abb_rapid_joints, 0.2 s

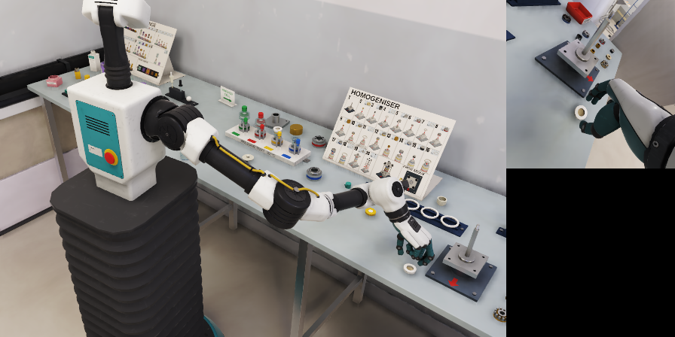R joints -4 67 67 32 -68 84, 295 -776 58, 0 1 -100, -6 -100 -1, 44, tips 15 17 124, 24 76 125, 7 77 125, -9 41 66, -22 39 59. Torso joints 391. Base. Camera -823 -894 1017, 72 42 -55, 52 -86 2
MoveAbsJ [-4.1,66.8,67.3,32.4,-68.3,83.7], vmax, fine, tool0;
g_MoveTo 44.4;
Set_thumb [14.9,16.9,124.0];
Set_index [24.0,75.9,125.1];
Set_middle [6.7,76.7,125.4];
Set_ring [-9.5,40.5,65.7];
Set_little [-21.6,39.5,59.1];
Set_torso [390.5];
Set_base [0.0,0.0,0.0];

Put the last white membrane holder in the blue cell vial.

MoveAbsJ [-1.7,65.1,64.9,30.4,-68.4,81.9], vmax, fine, tool0;
g_MoveTo 44.3;
Set_thumb [15.0,17.0,124.0];
Set_ring [-9.5,40.4,65.3];
Set_little [-21.4,40.2,58.8];
Set_base [-0.1,-0.2,0.0];
